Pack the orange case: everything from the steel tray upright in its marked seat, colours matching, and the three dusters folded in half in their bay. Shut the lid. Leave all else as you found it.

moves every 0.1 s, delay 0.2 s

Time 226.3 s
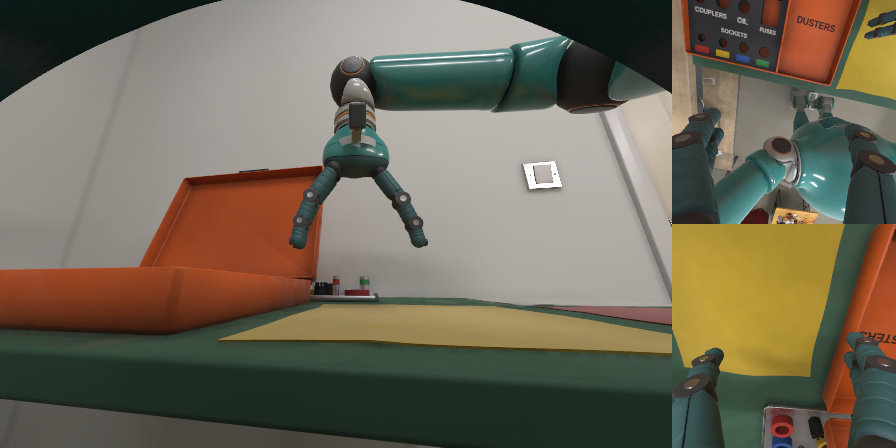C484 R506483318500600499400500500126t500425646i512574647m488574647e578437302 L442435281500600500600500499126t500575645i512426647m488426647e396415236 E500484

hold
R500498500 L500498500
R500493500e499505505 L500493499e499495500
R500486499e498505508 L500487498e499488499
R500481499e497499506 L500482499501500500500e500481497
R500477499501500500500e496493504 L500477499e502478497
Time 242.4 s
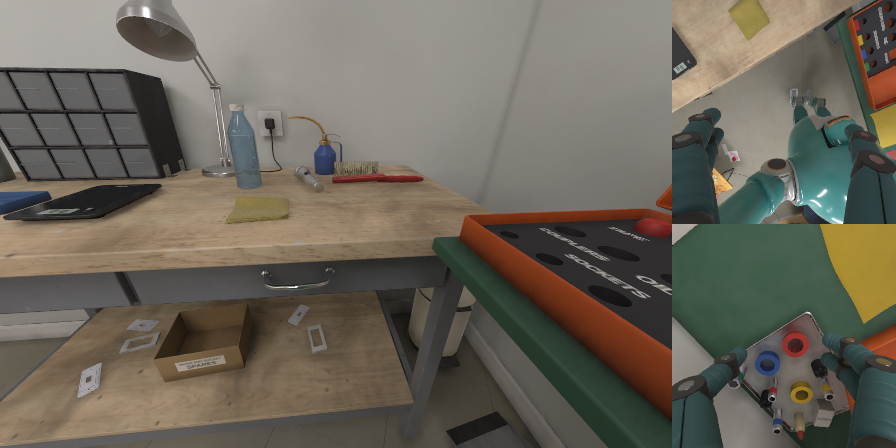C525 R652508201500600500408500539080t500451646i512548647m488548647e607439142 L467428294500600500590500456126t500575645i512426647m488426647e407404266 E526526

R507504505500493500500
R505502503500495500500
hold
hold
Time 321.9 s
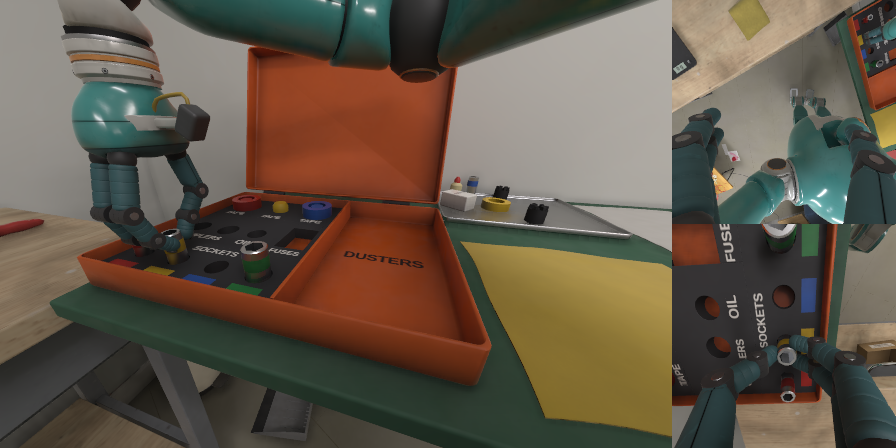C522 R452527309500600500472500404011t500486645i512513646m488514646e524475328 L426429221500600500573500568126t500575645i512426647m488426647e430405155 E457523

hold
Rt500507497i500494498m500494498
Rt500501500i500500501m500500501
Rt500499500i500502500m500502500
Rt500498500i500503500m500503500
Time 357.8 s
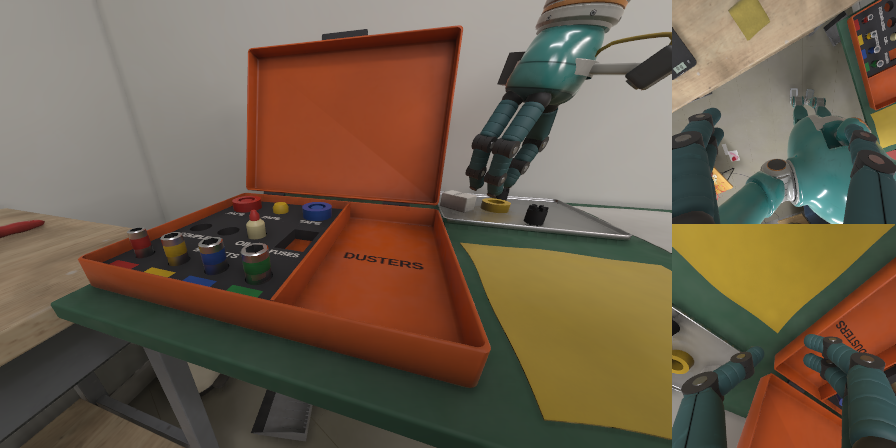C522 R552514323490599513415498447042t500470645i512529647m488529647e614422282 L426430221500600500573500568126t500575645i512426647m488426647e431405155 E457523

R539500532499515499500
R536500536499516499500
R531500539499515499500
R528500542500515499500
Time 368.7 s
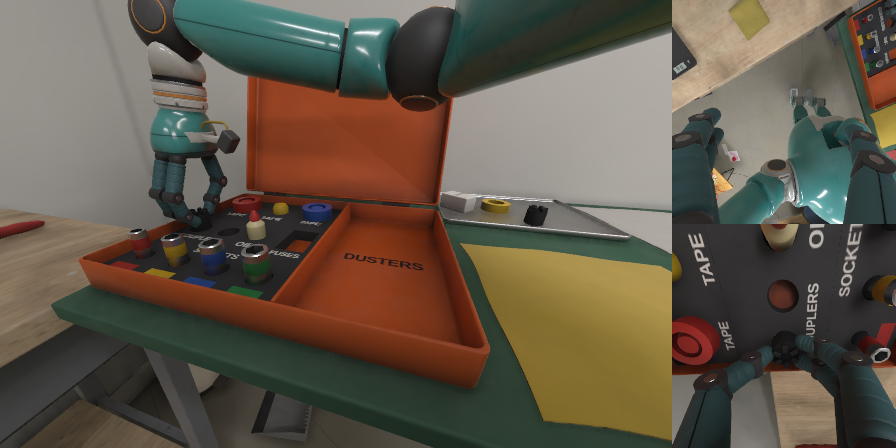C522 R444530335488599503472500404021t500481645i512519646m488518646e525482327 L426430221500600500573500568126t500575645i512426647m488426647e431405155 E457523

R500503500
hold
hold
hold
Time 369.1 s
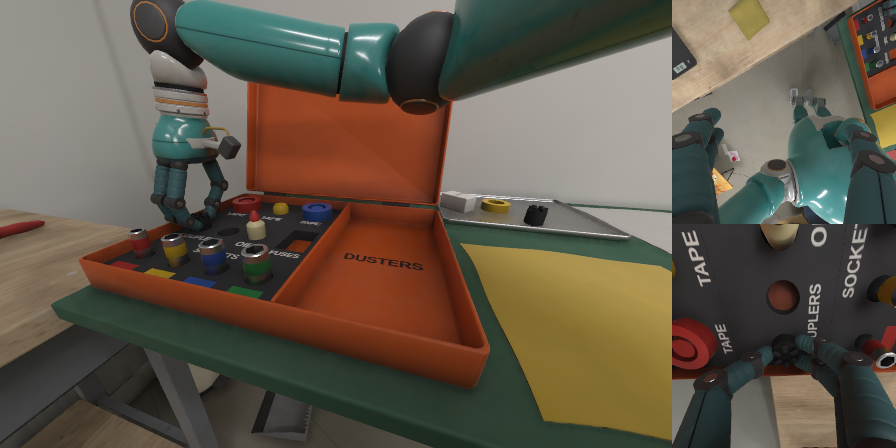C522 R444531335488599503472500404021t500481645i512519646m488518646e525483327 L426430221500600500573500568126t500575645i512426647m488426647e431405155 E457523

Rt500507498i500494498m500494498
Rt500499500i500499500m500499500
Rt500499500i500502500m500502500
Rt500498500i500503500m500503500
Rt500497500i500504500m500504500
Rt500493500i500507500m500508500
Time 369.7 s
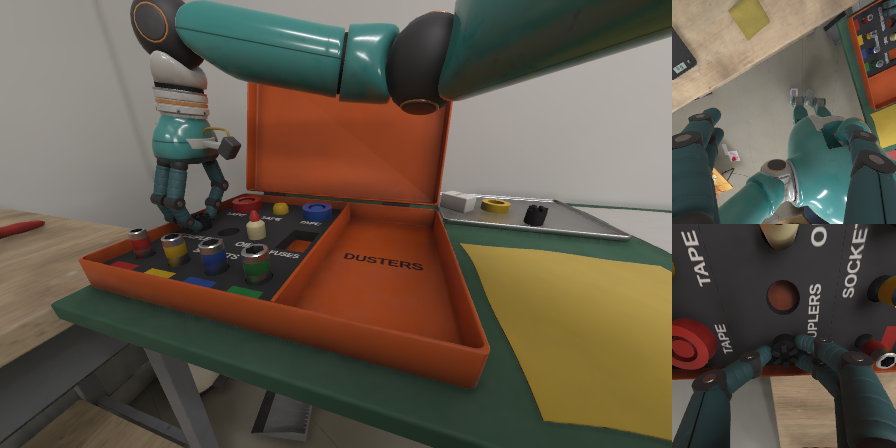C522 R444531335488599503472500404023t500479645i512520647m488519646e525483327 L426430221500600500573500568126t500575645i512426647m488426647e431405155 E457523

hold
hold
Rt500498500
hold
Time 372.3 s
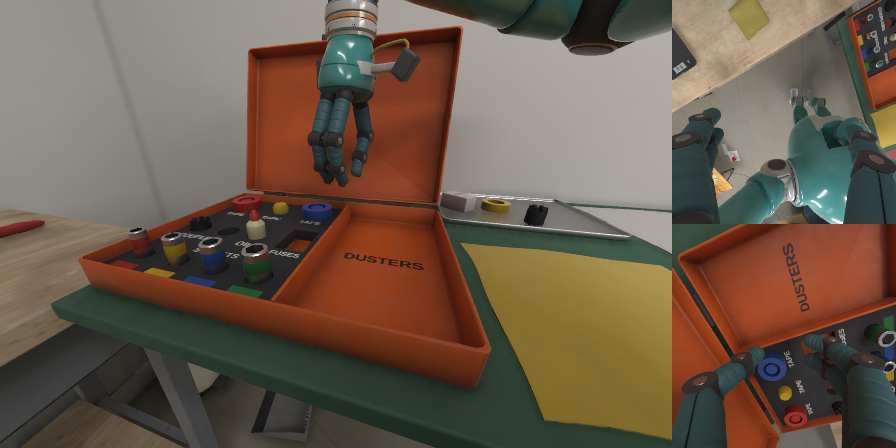C522 R505512332499600501445500417042t500470645i512529647m488529647e577467332 L426430221500600500573500568126t500575645i512426647m488426647e431405155 E457523

R549501495500505501500
R548501496500504501500
R549501496500505501500
R549500495500505500500
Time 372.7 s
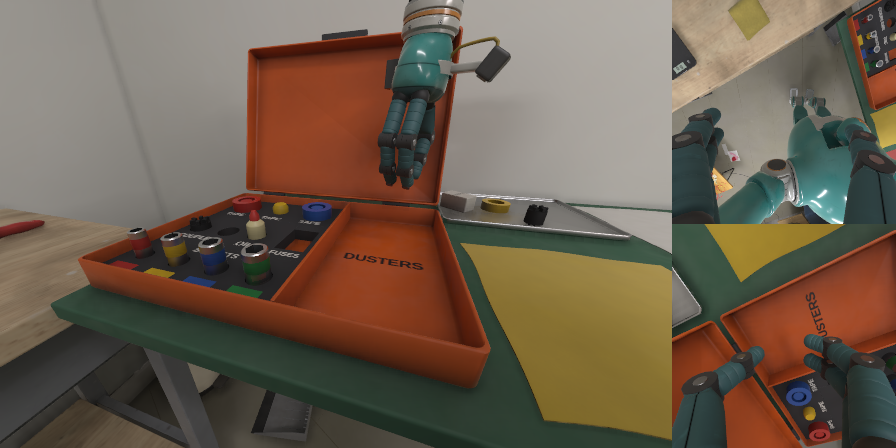C522 R524513330498600502439500421042t500470645i512529647m488529647e600455321 L426430221500600500573500568126t500575645i512426647m488426647e431405155 E457523

R550500496500505500500e521453445
R549500498500505501500e516463447
R549500501500505501500
R550500504500506501500
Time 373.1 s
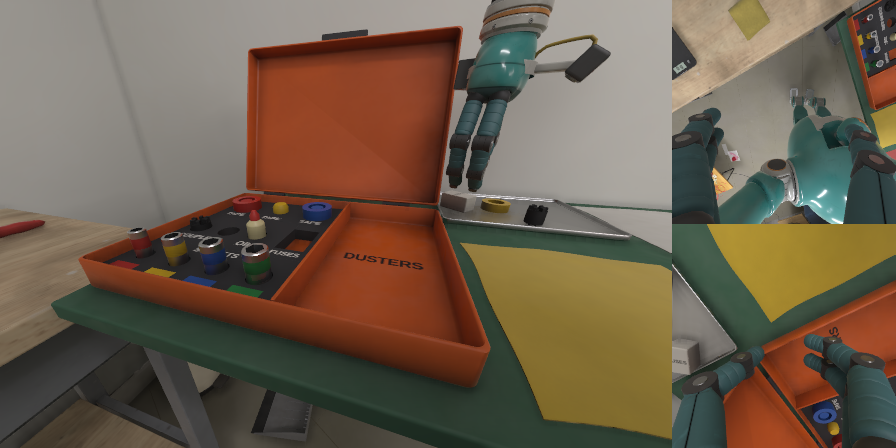C522 R548513328496600502433499426042t500470645i512529647m488529647e613433299 L426430221500600500573500568126t500575645i512426647m488426647e431405155 E457523

R548500510500509500500
R546500515500513499500
R543500521499515498500
R541500526498516498500
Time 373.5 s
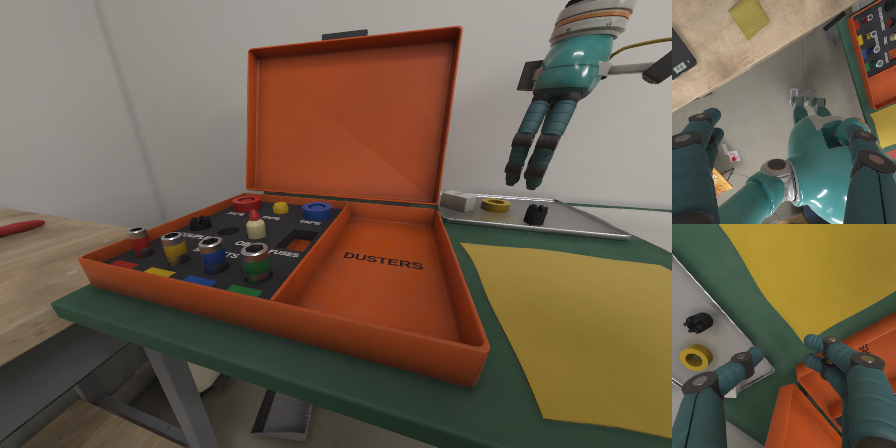C522 R568513331495600503425498434042t500470645i512529647m488529647e617424280 L426429221500600500573500568126t500575645i512426647m488426647e431405155 E457523

R538501529498516498500
R535501530499516498500
R529504526499514497500
R523508521499512498500
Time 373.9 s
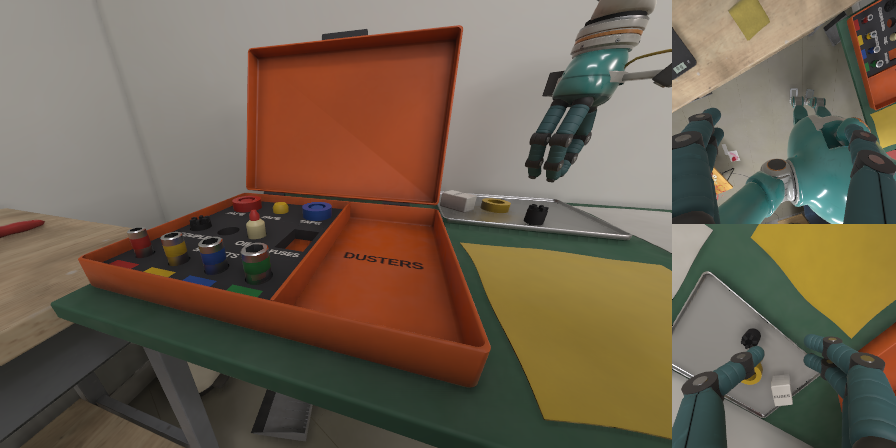C522 R584513341497600501413498451042t500470645i512529647m488529647e617424280 L426429221500600500573500568126t500575645i512426647m488426647e431405155 E457523

R515514516500507499500
R510520512
R505520507
R502517504
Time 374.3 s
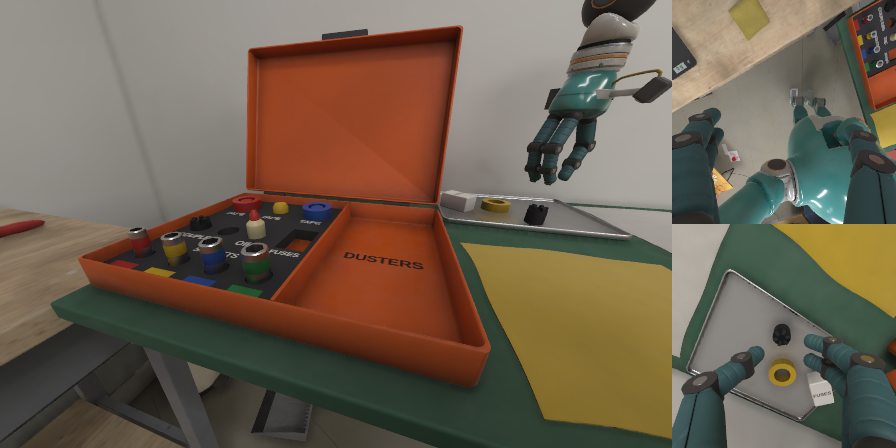C522 R595518351500600500406500467042t500470645i512529647m488529647e616427286 L426429221500600500573500568126t500575645i512426647m488426647e431405155 E457523

R500512503
R500508502
hold
hold
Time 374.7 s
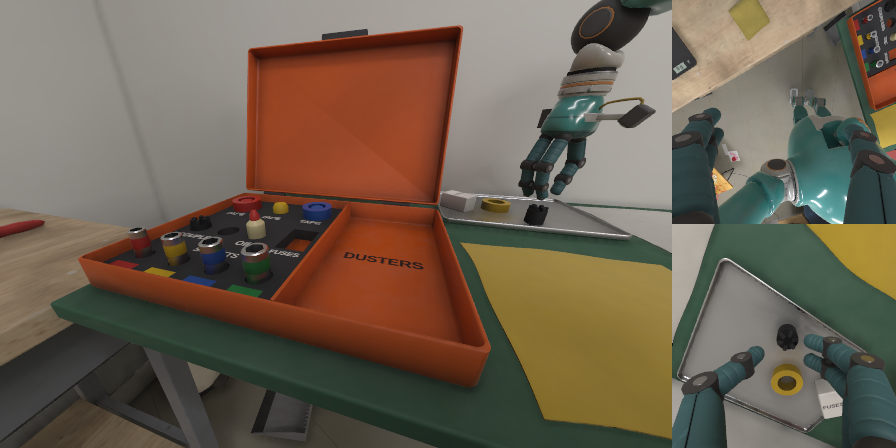C522 R596524353500600501406500467042t500470645i512529647m488529647e616430290 L426429221500600500573500568126t500575645i512426647m488426647e431405155 E457523

R500500499
hold
hold
R500502500
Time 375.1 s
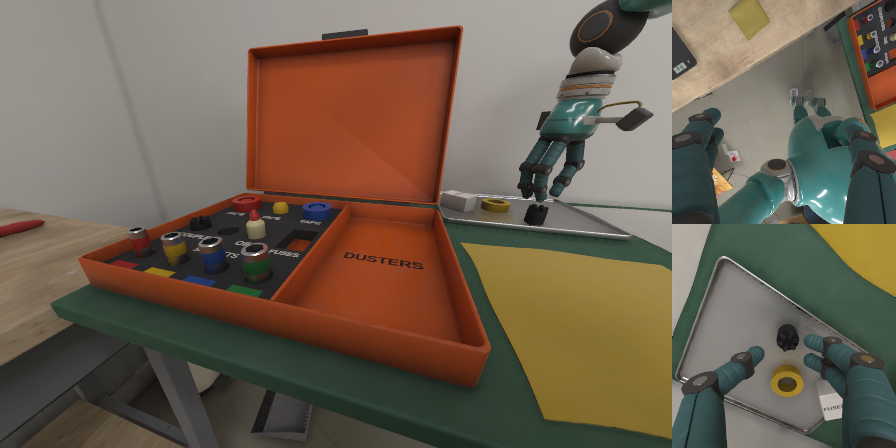C522 R596525353500600501406500467042t500470645i512529647m488529647e616430291 L426429221500600500573500568126t500575645i512426647m488426647e431405155 E457523

R500504500
R499506500
R499508500
R499510500
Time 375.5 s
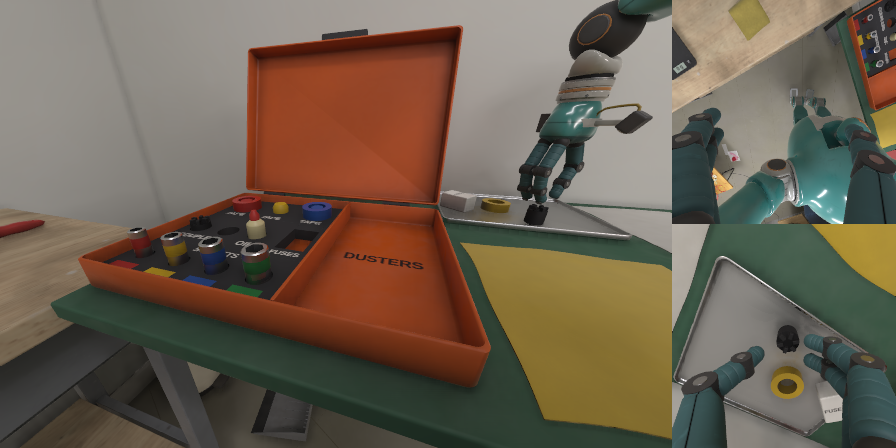C522 R596526353500600501406500467042t500470645i512529647m488529647e616430291 L426429221500600500573500568126t500575645i512426647m488426647e431405155 E457523

R499511500
R499511499
R499510499
R500507500
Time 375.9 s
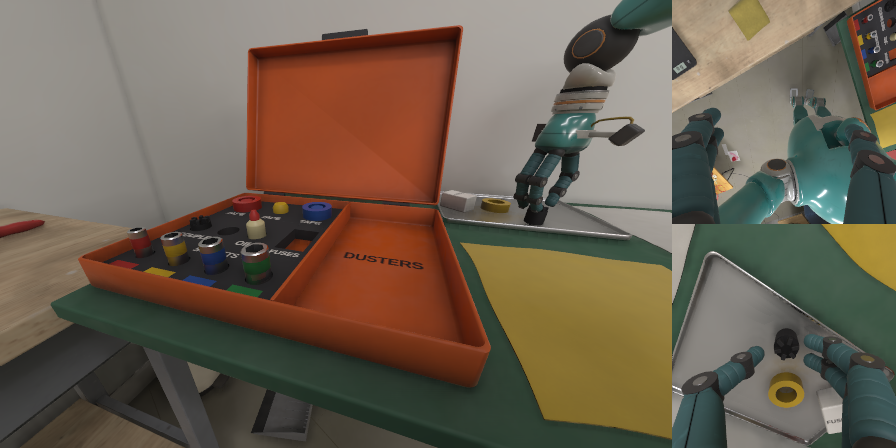C522 R595531353500600501406500467042t500470645i512529647m488529647e616431293 L426429221500600500573500568126t500575645i512426647m488426647e431405155 E457523

R500505500
hold
hold
hold
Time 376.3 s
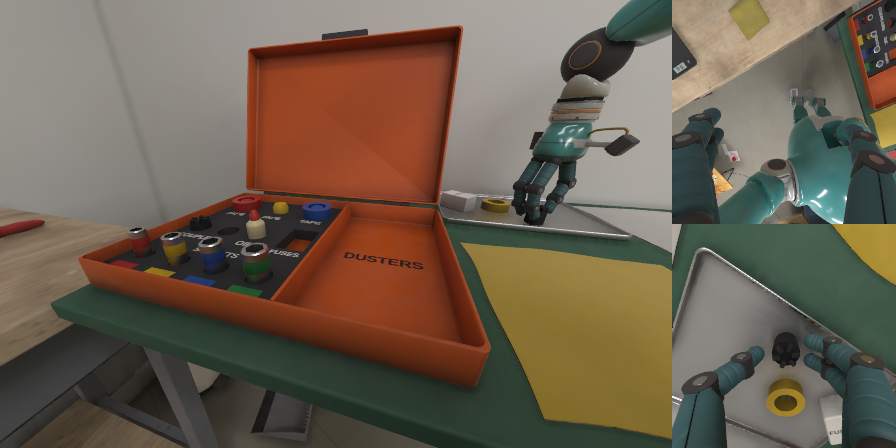C522 R595534353500600501406500467042t500470645i512529647m488529647e615432294 L426429221500600500573500568126t500575645i512426647m488426647e431405155 E457523

Rt500505500i500495500m500495500
hold
Rt500505500i500495500m500495500
Rt500505500i500495500m500495500
Rt500505500i500495500m500495500
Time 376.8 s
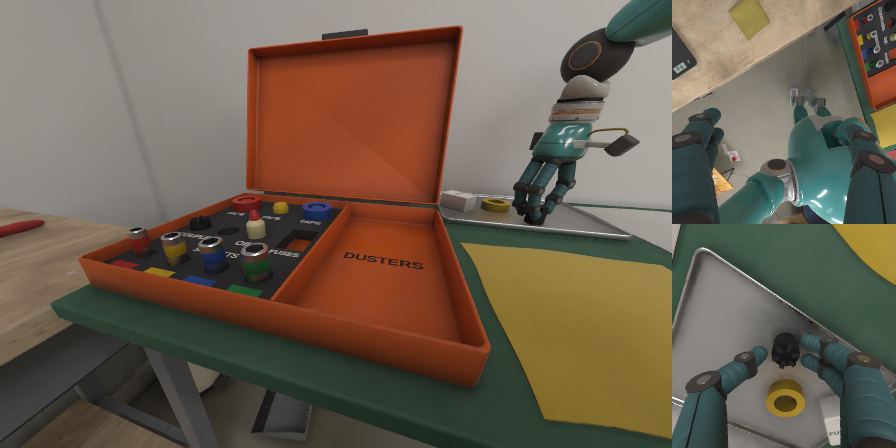C522 R595534353500600501406500467035t500474645i512526647m488526647e615432294 L426429221500600500573500568126t500575645i512426647m488426647e431405155 E457523

Rt500505500i500495500m500495500
Rt500505500i500495500m500495500
Rt500499500i500498500m500500499
Rt500506498i500496499m500496499
Rt500512495i500492497m500492497
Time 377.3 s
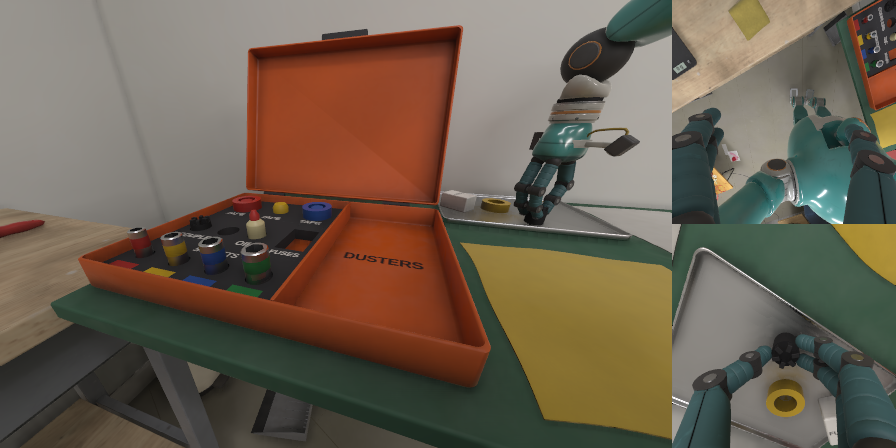C522 R595534353500600501406500467024t500479646i512520647m488520647e615432294 L426429221500600500573500568126t500575645i512426647m488426647e431405155 E457523

Rt500516494i500489496m500488497
Ri500489496m500488496
Ri500488496
hold
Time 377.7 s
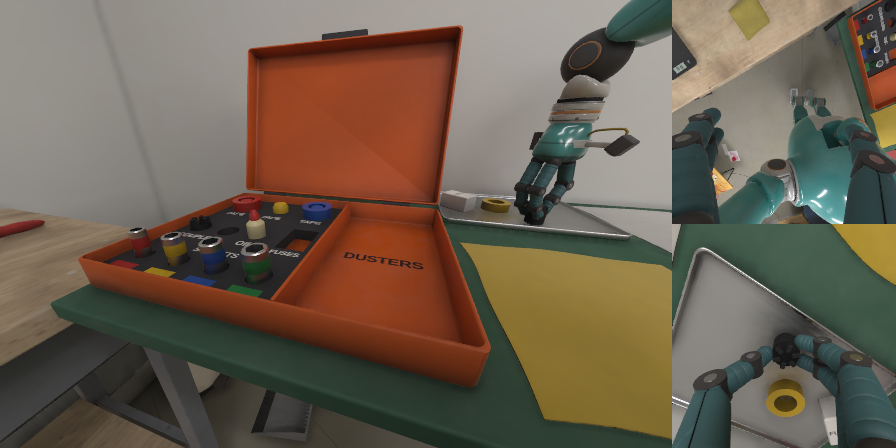C522 R595534353500600501406500467021t500481645i512519647m488520646e615432294 L426429221500600500573500568126t500575645i512426647m488426647e431405155 E457523

hold
R500496500
R500492500
R500485500
R500478500
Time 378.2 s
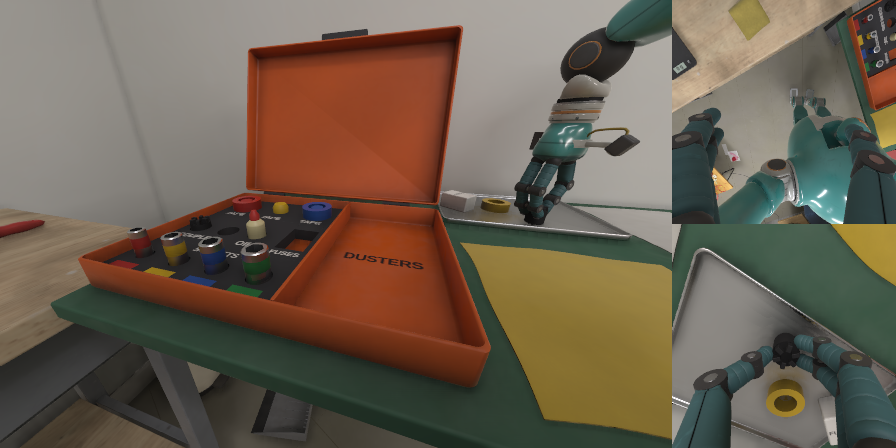C522 R595533353500600501406500467021t500481645i512519646m488519646e615432294 L426429221500600500573500568126t500575645i512426647m488426647e431405155 E457523

R499470499
R496465497
R488468489499495500500
R480474481499490500500
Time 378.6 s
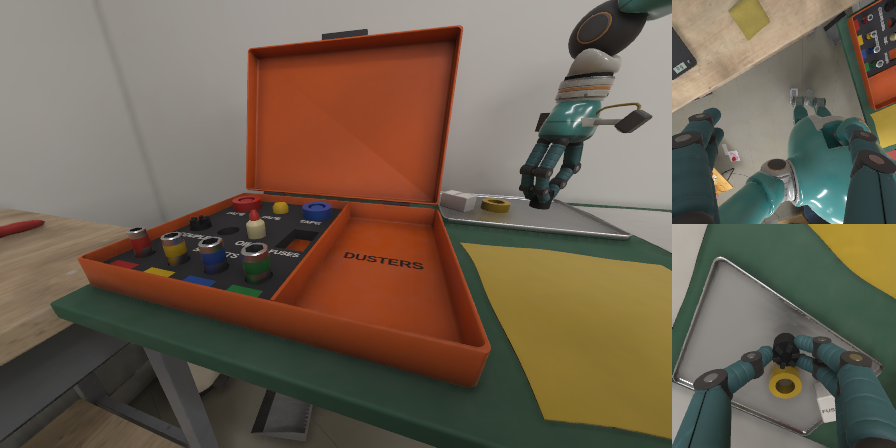C522 R595524353500600501406500467021t500481645i512519646m488519646e616429290 L426429221500600500573500568126t500575645i512426647m488426647e431405155 E457523

R472484473500487500500
R467493469500485500500
R463497469500484500500
R461497471500484500500
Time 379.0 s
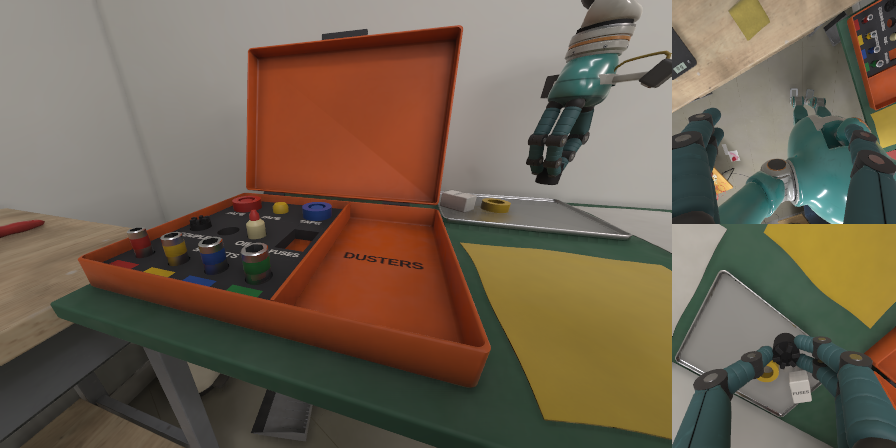C522 R587513345500600501410500456021t500481645i512519646m488519646e616425282 L426429221500600500573500568126t500575645i512426647m488426647e431405155 E457523

R459498475499485500500
R456499480499486501500
R454499486500488501500
R452499491500491501500
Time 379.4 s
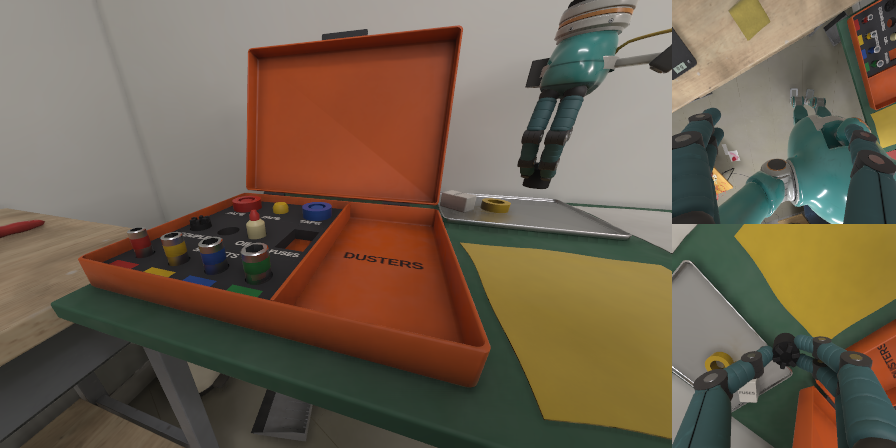C522 R570511332501600501423501436021t500481645i512519646m488519646e616424281 L426429221500600500573500568126t500575645i512426647m488426647e431405155 E457523

R452500496499492500500
R451501500499493500500
R451501503500493501500
R450501503500493501500
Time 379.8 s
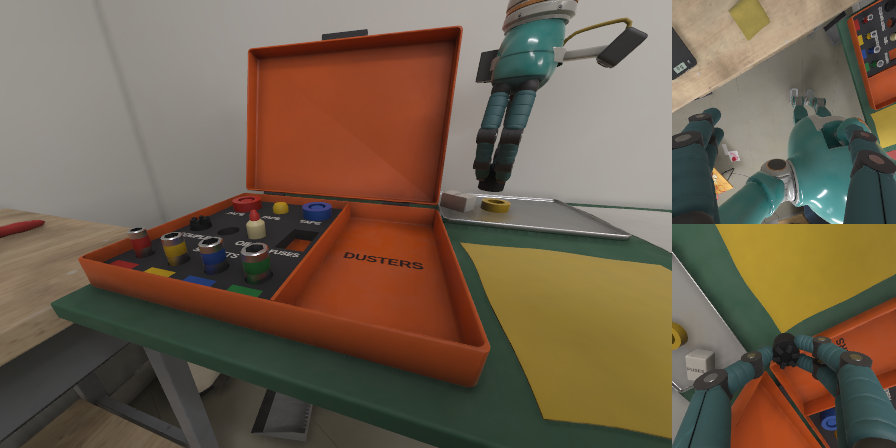C522 R550511327500600500434501425021t500481645i512519646m488519646e614431295 L426429221500600500573500568126t500575645i512426647m488426647e431405155 E457523

R450501503500493500500
R450501503500493500500
R450501503500493500500e452539536
R450501503500493500500
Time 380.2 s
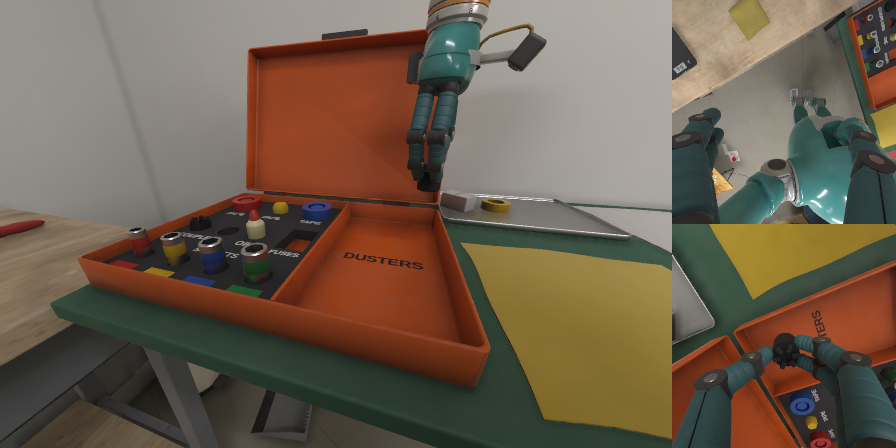C522 R529511328500600500443500418021t500481645i512519646m488519646e603453318 L426429221500600500573500568126t500575645i512426647m488426647e431405155 E457523

R451500503501493500500
R451502503500493500500
R451501503500493501500
R451501503500493501500e453501508
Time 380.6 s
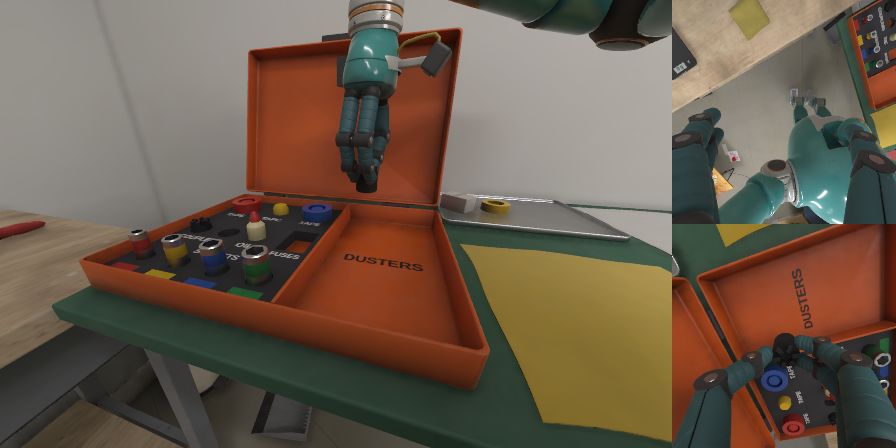C522 R507512330501600500452500413021t500481645i512519646m488519646e580468331 L426430221500600500573500568126t500575645i512426647m488426647e431406155 E457523

R452501503501493500500e454496505
R452500503501493500500
R451501503500492501500
R453502503500493501500
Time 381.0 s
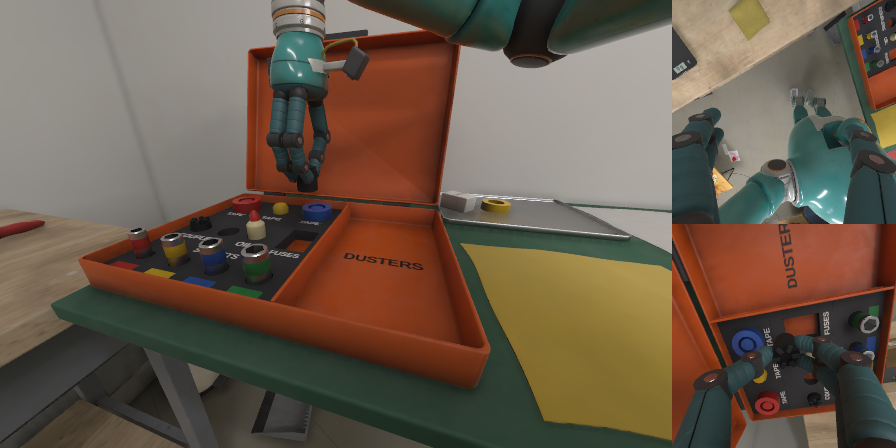C522 R486512331501600500461500408021t500481645i512519646m488519646e559470335 L426430221500600500573500568126t500575645i512426647m488426647e431405155 E457523

R460509501501494500500
R466515500501496500500
R476520499500498501500
R484522498
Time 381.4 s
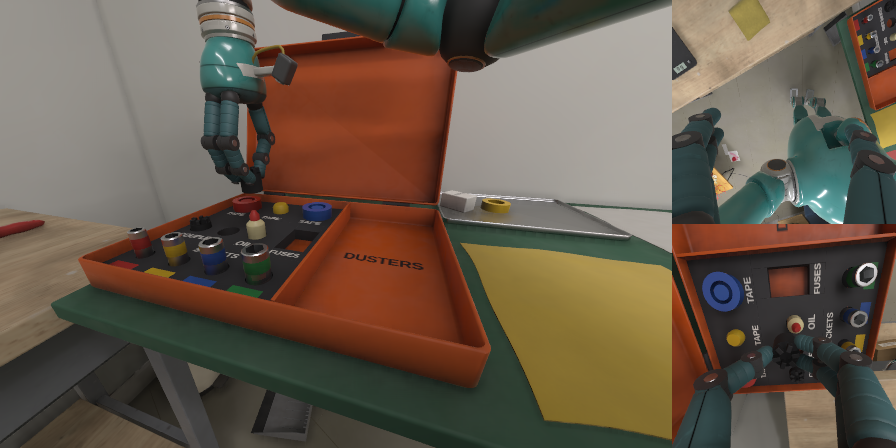C522 R466514332501600500471500404021t500481645i512519646m488519646e539471333 L426429221500600500573500568126t500575645i512426647m488426647e431405155 E457523

R491521499
R493517498
R495511499
R497507499
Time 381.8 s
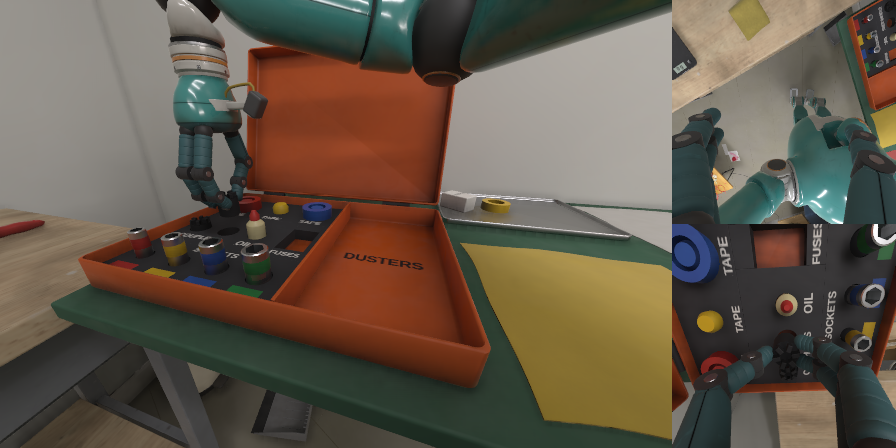C522 R458522331500600500473500404021t500481645i512519646m488519646e532476331 L426430221500600500573500568126t500575645i512426647m488426647e431405155 E457523

hold
hold
R500500500
hold
